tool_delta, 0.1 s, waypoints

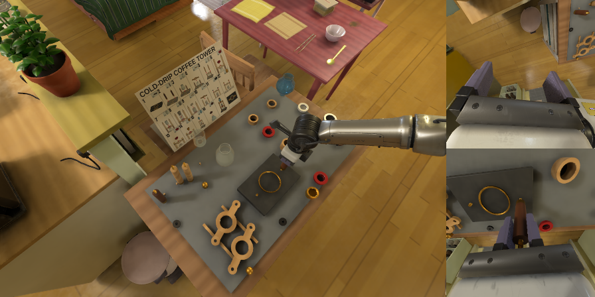R 228 691 311, 0 100 0, 65 0 76, 23. L -525 269 -22, 0 100 0, 97 0 25, 94. Base. Head -15 63. Camera 838, 0 89 45, 100 0 0

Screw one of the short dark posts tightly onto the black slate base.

R500500507500500500492 L500500500 B500500500 E501500
